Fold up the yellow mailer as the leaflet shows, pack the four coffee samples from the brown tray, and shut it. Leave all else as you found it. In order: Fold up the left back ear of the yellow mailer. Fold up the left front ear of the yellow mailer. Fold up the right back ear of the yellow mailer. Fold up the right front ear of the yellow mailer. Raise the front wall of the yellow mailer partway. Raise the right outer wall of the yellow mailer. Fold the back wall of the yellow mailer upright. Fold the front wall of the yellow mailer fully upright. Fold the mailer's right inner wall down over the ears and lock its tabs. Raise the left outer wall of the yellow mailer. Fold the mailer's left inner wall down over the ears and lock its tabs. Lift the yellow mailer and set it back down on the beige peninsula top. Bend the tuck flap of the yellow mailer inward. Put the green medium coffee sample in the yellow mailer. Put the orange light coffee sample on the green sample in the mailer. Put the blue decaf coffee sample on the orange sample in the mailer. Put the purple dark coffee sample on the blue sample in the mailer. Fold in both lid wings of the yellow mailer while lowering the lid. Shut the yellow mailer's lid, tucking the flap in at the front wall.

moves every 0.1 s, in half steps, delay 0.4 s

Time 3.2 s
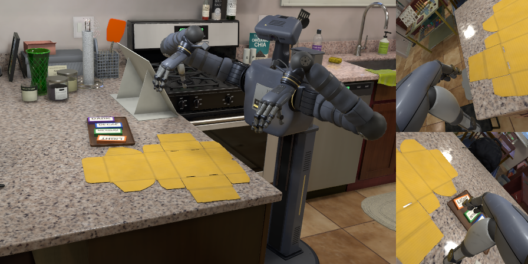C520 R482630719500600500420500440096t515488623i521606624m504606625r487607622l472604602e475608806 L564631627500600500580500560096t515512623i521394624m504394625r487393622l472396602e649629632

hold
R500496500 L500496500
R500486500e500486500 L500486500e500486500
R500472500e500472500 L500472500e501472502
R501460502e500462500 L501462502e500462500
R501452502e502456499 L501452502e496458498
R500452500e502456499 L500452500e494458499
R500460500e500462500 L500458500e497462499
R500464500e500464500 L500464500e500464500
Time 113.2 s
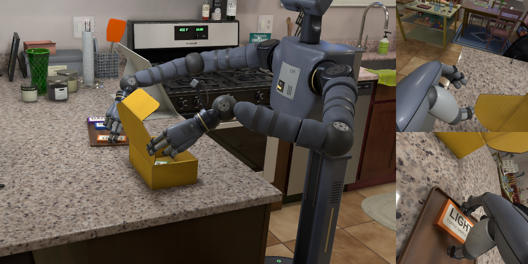C520 R427678701466594493507495400066t514506624i524586626m506587625r490540565l478539559e502618771 L480636579442571540557500582043t515482624i524425626m506424625r490460566l479461560e600616563

Rt502513499r500500497l500500498
Ri500493500l500501498
Rm500492499r500501497l500501498
R500488500l500501498
R500460500
R503436498500506500500t500515498r500501498l500501498e499462520
R514434496500520500500e501452531
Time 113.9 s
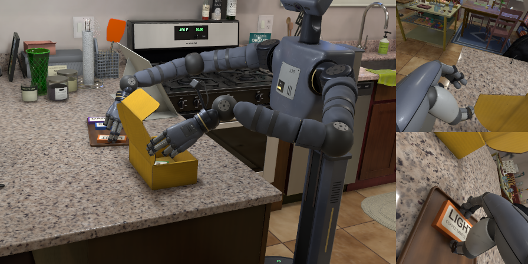C520 R427678700466594493507495400050t514515624i524580625m506580625r490540560l479540554e502618771 L480636579442571540557500582043t515482624i524425626m506424625r490460566l479461560e600616563

R530444488500530500500
R551458476500534500500t501514498r499502499
R566470469500536500500
R570472464499536498500e505474516
R570470454499540498500e500500500
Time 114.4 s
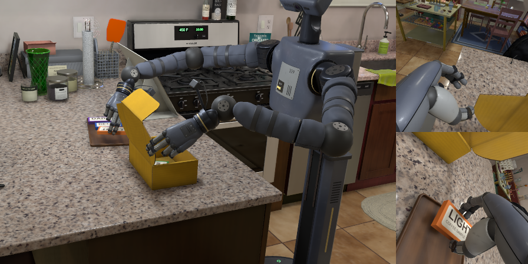C520 R428667700466594496501495400050t515515624i524580625m507580625r490541556l478541551e502611776 L479636579442571540557500582043t515482624i524425626m506424625r490460566l479461560e600616563

R568468446499544498500e491516479
R567466437500548500500
R565456424500556500500
R567454413500560500500
R569460407500560500500
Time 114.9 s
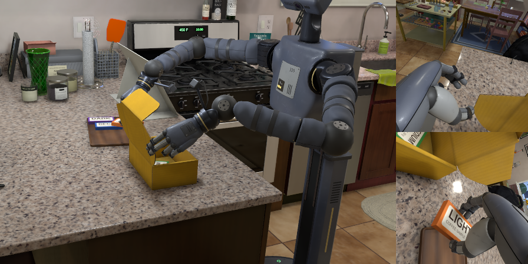C520 R445658691466594507467496406050t515515624i524580625m507580625r490543556l478542551e504603781 L479636579442571540557500582043t515482624i524425626m506424625r490460566l479461560e600616563

R566474404500560500500e481484347
R560492398500560500500e497480335
R550510391502560499500e518494326
R537526385502558499500e540512323
R526536394501554502500e556522341
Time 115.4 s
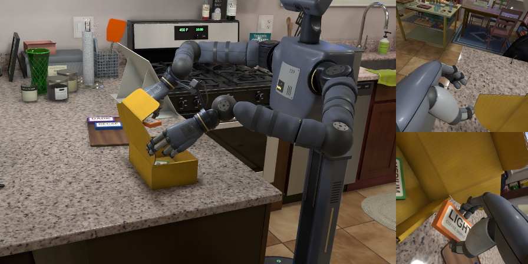C520 R464647671474594522425495434050t515515624i524580625m507580625r490543556l478542551e497603758 L479636579442571540557500582043t515482624i524425626m506424625r490460566l479461560e600616563

R516546425501546502500e558528376
R507556460500534500500e546530420
R501572487498518501500
R500580500
R499572503
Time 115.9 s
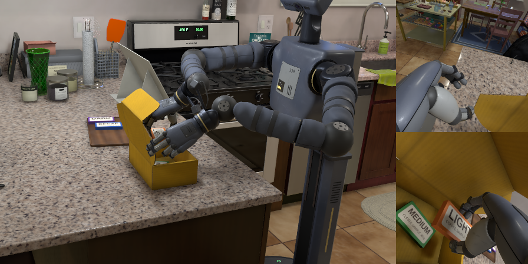C520 R477651642490594533401495484050t515515624i524580625m507580625r490543556l478542551e503603711 L479636579442571540557500582043t515482624i524425626m506424625r490460566l479461560e600616563

R500554500
R502536499
R500522500
hold
hold
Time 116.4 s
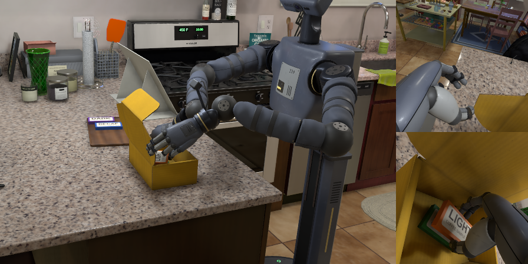C520 R478669637495594534400495500050t515515624i524580625m507580625r490543556l478542551e511614700 L479636579442571540557500582043t515482624i524425626m506424625r490460566l479461560e600617563

hold
hold
Rt500509499i500496500m500495499
Rt500502500i500499500m500499500
R500498500t500499500i500501500m500501500
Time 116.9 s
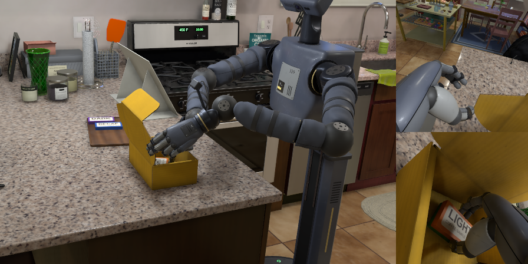C520 R478675637495594534400495500050t515515624i524580625m507580625r490543556l478542551e512617700 L479636579442571540557500582043t515482624i524425626m506424625r490460566l479461560e600617563

R500490500t500498500i500502500m500502500
R500450500t500497500i500504500m500503500
R500410500t500494500i500505500m500505500r500499501l500500501
R501406502t500494500i500505500r500498504l500500503
R499424506497502499500r500499503l500499503
R492450524478510503500t501498500r500499506l501498505e467466545
R483468551457520507500l501499503e448484596
